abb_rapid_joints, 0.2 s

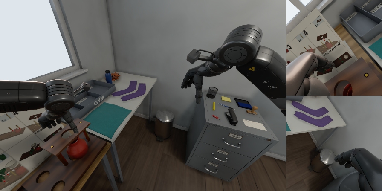R joints 97 57 -55 111 -105 101 -133, 473 -267 1114, 0 0 -100, 100 0 0, 96, tips 15 -12 123, 21 106 124, 4 106 125, -13 107 122, -28 104 102. L joints -44 141 49 113 83 -88 125, 477 265 984, 0 0 -100, -51 -86 0, 96, tips 15 13 123, 21 -102 125, 4 -107 125, -12 -107 121, -29 -104 103. Torso joints 242. Base. Camera 127 -14 1350, 82 -13 -55, -14 -99 1
T_ROB_R: MoveAbsJ [97.2,56.7,-54.8,111.3,-105.2,101.1,-132.6], vmax, fine, tool0;
T_ROB_R: g_MoveTo 96.0;
T_ROB_R: Set_thumb [14.9,-12.0,123.1];
T_ROB_R: Set_index [21.1,105.6,124.2];
T_ROB_R: Set_middle [4.0,106.3,125.3];
T_ROB_R: Set_ring [-12.5,106.7,121.6];
T_ROB_R: Set_little [-28.1,104.4,102.2];
T_ROB_L: MoveAbsJ [-44.1,141.5,49.3,113.2,83.0,-87.9,124.5], vmax, fine, tool0;
T_ROB_L: g_MoveTo 96.0;
T_ROB_L: Set_thumb [15.1,12.8,122.7];
T_ROB_L: Set_index [20.6,-101.9,125.4];
T_ROB_L: Set_middle [4.3,-106.6,125.2];
T_ROB_L: Set_ring [-12.4,-107.1,121.4];
T_ROB_L: Set_little [-28.5,-103.9,102.6];
Set_torso [242.4];
Set_base [0.0,0.0,0.0];

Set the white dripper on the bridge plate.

T_ROB_L: MoveAbsJ [-42.3,141.2,49.8,113.6,84.4,-89.0,123.7], vmax, fine, tool0;
T_ROB_L: g_MoveTo 90.2;
T_ROB_L: Set_thumb [15.1,0.8,124.7];
T_ROB_L: Set_index [20.6,-97.9,125.4];
T_ROB_L: Set_middle [4.3,-100.6,125.2];
T_ROB_L: Set_ring [-12.4,-100.1,121.4];
T_ROB_L: Set_little [-27.5,-99.8,104.6];
